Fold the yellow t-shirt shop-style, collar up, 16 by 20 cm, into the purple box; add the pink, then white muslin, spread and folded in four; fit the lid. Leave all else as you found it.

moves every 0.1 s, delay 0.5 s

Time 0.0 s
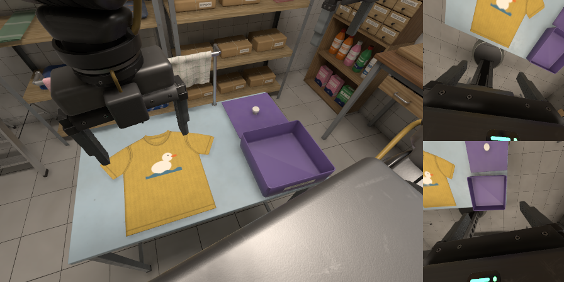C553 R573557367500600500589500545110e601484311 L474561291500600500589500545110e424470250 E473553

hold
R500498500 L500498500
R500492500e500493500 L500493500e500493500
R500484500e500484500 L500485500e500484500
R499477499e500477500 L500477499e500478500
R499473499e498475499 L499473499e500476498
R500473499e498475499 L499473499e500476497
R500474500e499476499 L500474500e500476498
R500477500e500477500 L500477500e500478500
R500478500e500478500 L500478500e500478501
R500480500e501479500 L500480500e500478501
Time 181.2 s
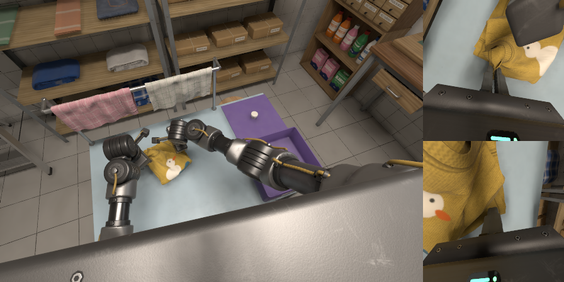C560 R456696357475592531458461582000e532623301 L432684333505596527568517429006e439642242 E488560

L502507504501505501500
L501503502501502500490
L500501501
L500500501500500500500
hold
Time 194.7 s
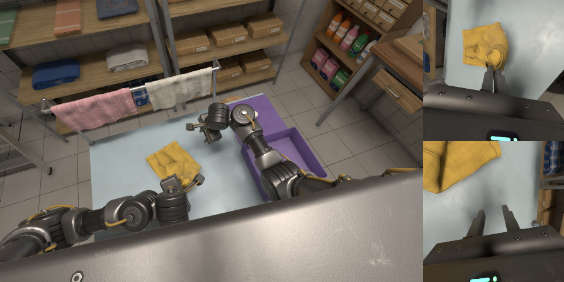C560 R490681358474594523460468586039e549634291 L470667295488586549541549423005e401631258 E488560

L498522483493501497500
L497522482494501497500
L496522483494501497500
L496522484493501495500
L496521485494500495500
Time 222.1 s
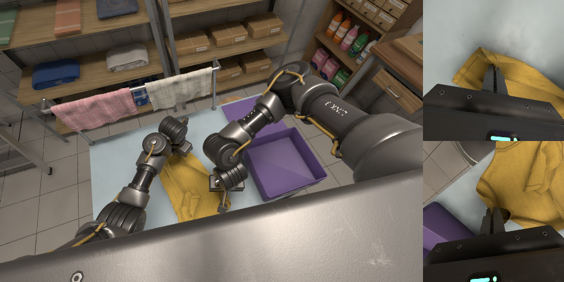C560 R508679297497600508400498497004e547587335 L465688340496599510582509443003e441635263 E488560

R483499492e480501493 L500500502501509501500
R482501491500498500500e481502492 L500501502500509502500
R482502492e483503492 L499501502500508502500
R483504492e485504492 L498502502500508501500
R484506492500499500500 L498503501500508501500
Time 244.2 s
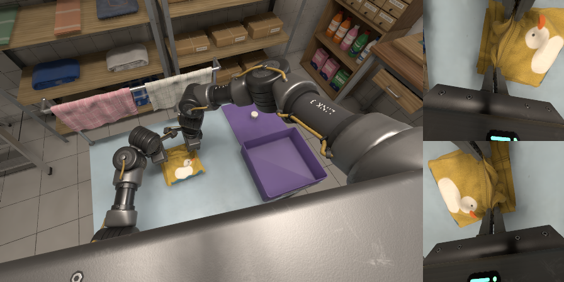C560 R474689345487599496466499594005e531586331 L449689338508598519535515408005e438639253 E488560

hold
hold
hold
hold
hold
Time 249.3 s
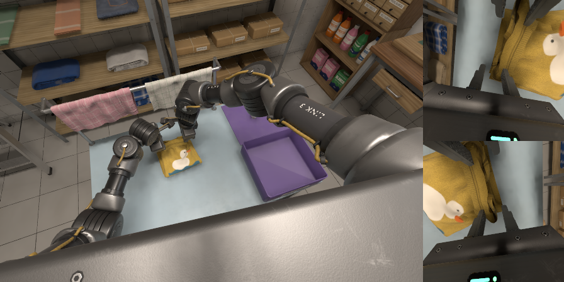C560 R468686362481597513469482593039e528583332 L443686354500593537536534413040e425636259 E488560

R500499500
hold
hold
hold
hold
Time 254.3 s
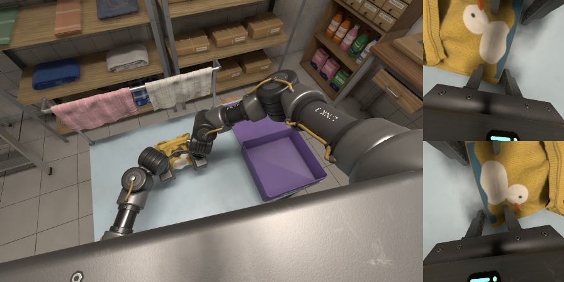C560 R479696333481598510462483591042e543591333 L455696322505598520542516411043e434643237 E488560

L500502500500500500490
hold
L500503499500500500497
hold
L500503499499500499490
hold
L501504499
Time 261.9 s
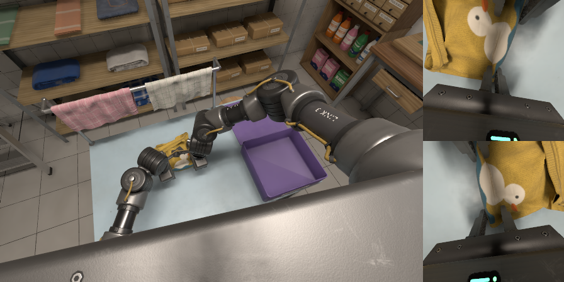C560 R479696333480598510462483591031e543592333 L455696323506598521542517411008e434643237 E488560

R501503500500500499490
R501503500499500500495
R501503500499500500500
hold
hold
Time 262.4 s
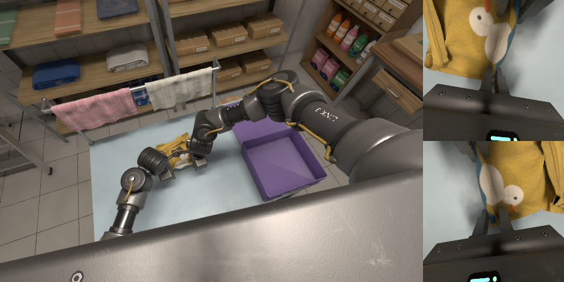C560 R479696333480597510462483591015e543591333 L455696323506598521542517411008e434643237 E488560

R501504500499500499494
R501503500499500499494
R501504499499500500495
R501504499500500500495
R502503499
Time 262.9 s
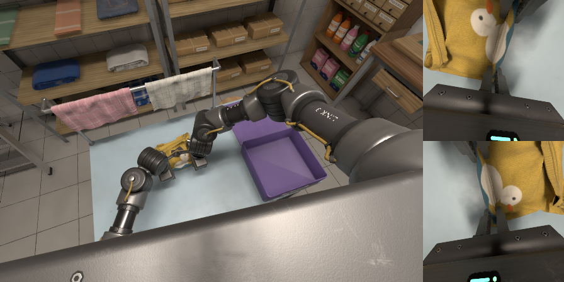C560 R479696333480597510462483591013e543591333 L455696323506598521542517411008e434643237 E488560

hold
hold
R501504500
hold
hold
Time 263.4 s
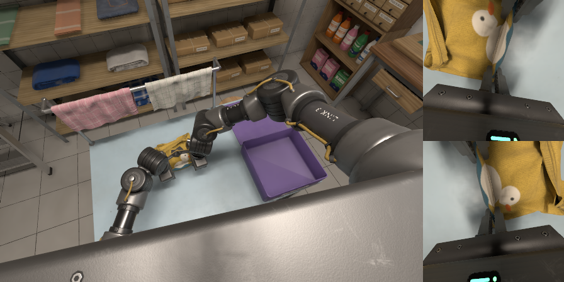C560 R479696333480597511462482591007e543591333 L455696323506598521542517411008e434643237 E488560

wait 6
Le492499505
Le488498509
Le487498511
Le488498512
Le487497513
L500503499499500500500e486496514
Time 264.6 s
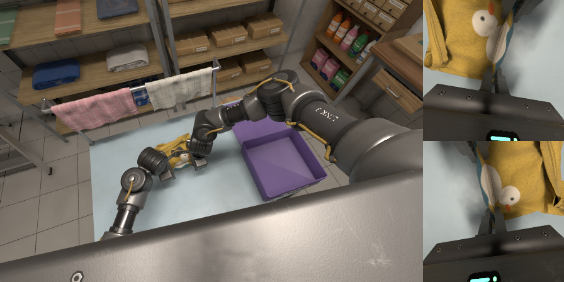C560 R479696333480597511462482591007e543591333 L455696323506598521542517411008e433643238 E488560

Le484495516
Le482494518
Le481493519
Le479491520
Le477489522
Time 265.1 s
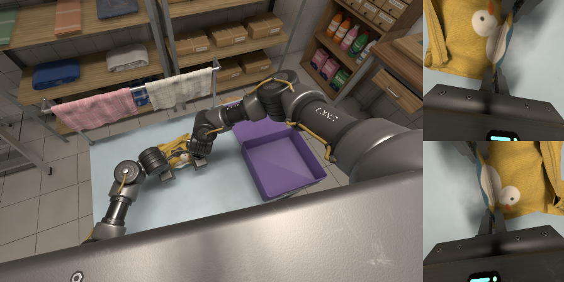C560 R479696333480597511462482591007e543591333 L455696323505597522542518411008e426642244 E488560

Le476487523
Le475485524
Le475483524
L500503499e477482525
Le478480525
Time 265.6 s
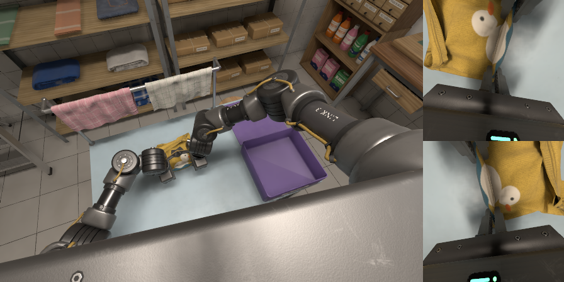C560 R479696333480597511462482591007e543591333 L455696323505597522542518411008e416638253 E488560

Le480478526
Le482477526
Le484476527
Le487475527
Le490474527
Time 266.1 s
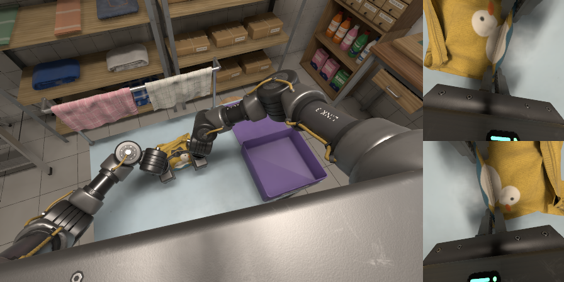C560 R479696333480597511462482591007e543591333 L455696323505597522542518411008e405629265 E488560

Le492473527
R501503499 Le495474526
R502499499 L500498499
R502494500499501499500 L500493498500500500500
R502486500 L500485498501500501500
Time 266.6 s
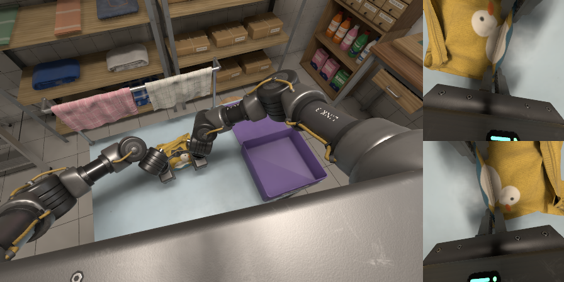C560 R479696333480597511462482591007e543591333 L455696323505597522542518411008e397617278 E488560

R501479500 L500478499503499501500e498490508
R502475501499499500500 L501474500503499501500e498485512
R502475502 L501475500504498501500e499486511
R502475503500498501500 L501475501504497501500e501488510
R501476504501497501500 L502476501505496501500e504487512
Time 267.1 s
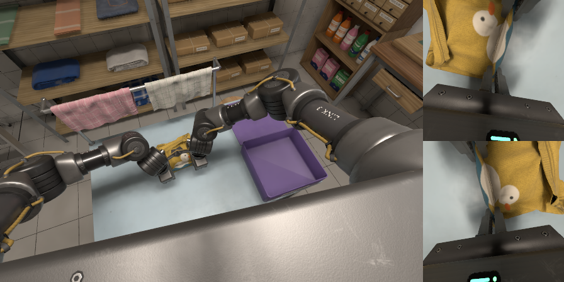C560 R479693332481598510462483591007e544590333 L455693322505597522542518411007e395610284 E488560

R501476505501496502500 L503476502505495501500e506483517
R501476506500496502500 L504476502505495501500e509481519
R502476507500495502500 L504477502505494501500e510483518
R502476507500495501500 L504476502505494500500e511484516
R502476507501494501500 L505477502504494499500e512478519
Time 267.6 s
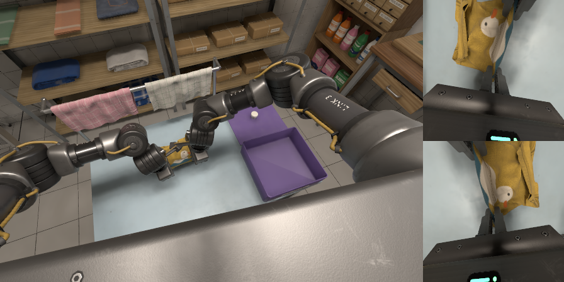C560 R480681334480597509460483590007e547581337 L456680322502595530546525415007e394603290 E488560

R501476506501494501500 L505477501504494499500e514468524
R502476507500494502500 L506476502504493498500e517462526
R504477507500494502500 L507476502503493498500e518462524
R505477507500494501500 L508477502503493498500e520463522
R505477508500494501500 L509477503503493498500e521463520
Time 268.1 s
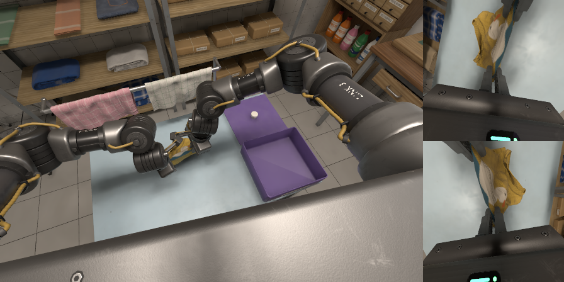C560 R481668337476597508453481586007e551572341 L458668323499593538554532422007e399593299 E488560

R505477508500493501500 L509478503503493497500e522465516
R505477509500492501500 L510477503503493496500e522464514
R506478509500492501500 L511477503503493496500e524466511
R507479509500492501500 L512478503502492496500e524465510
R508478509500492501500 L513479503502492496500e525466508
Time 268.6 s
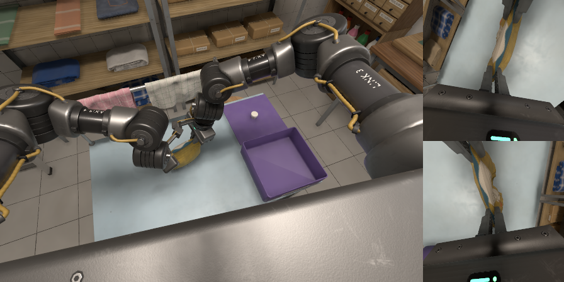C560 R482656340473596506445480581007e556563343 L461656324498590544564535431007e408575310 E488560

R508478509500492501500 L513479504502492495500e524466506
R508479510500491501500e512483500 L513478504502492495500e522465504
R507480510500491501500 L513480504502492494500e519468502
R505483509500493501500 L512483504502494495500e510487502
R505491505500495500500 L508491502501495497500e498509500
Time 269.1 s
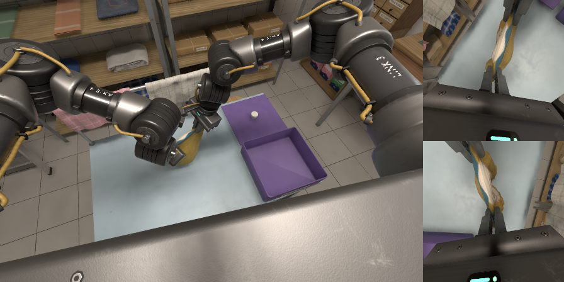C560 R486645345471596502435478573007e562555344 L467645326498588548574533442007e420557316 E488560

Le496512501
L500498501500499499500
R500502499
hold
hold
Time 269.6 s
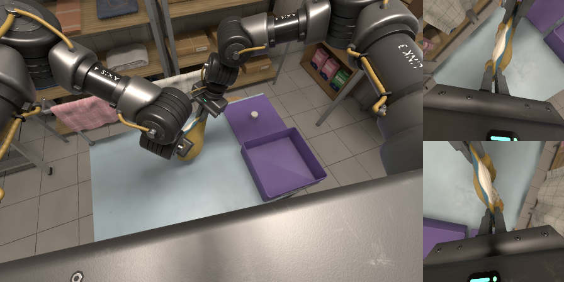C560 R489637349469595498426477564007e567548344 L473637328500587550583528452007e426549317 E488560

hold
L499500500
hold
hold
hold
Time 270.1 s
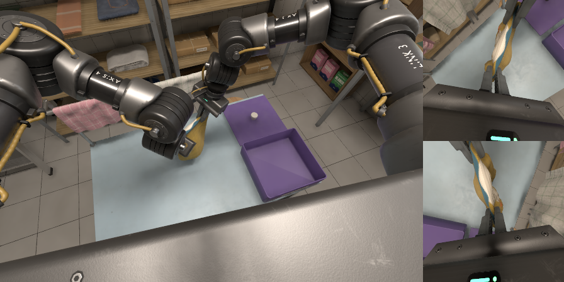C560 R489638349469595498426478563007e567548344 L473638328500587550584527453007e426551317 E488560

hold
hold
hold
hold
hold
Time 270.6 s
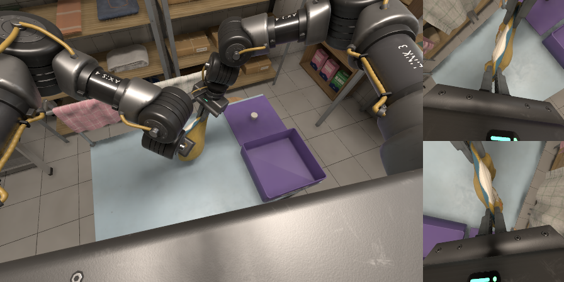C560 R489638349469595498426478563007e567548344 L473638328500587550584528453007e425551317 E488560

hold
hold
hold
hold
hold
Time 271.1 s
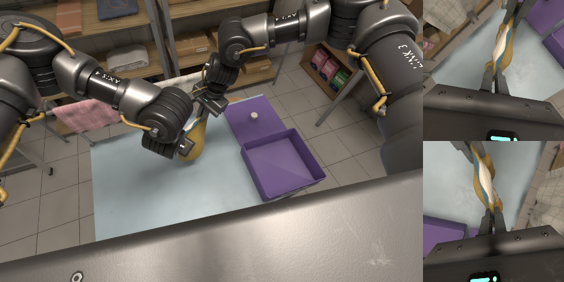C560 R489638349469595498426478563007e567548344 L473638328500587550584528453007e425552317 E488560

hold
hold
hold
hold
L500499500
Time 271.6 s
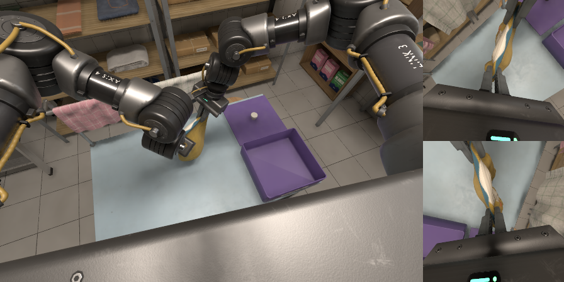C560 R489638349469595498426478563007e567548344 L473638328500587550584528453007e425552317 E488560

R502495501500501500500 L501495500498501500500e498491500
R503490502499501499500 L501490501497503500500e494483499
R504487503499502498500 L502487502495504500500e491480499
R503488502499502498500 L502488502495504500500e490481498
R502492501 L501492502
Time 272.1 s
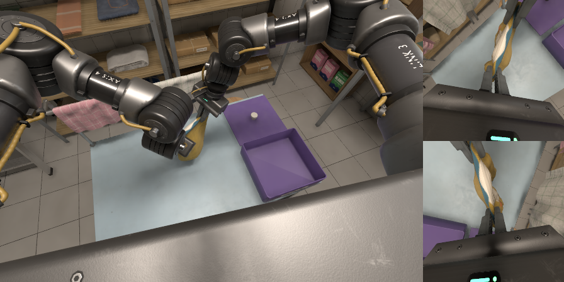C560 R489638349469595498426478563007e567548344 L473638328500587550584528453007e425551317 E488560

R501497500499500499500
hold
hold
hold
R500500500
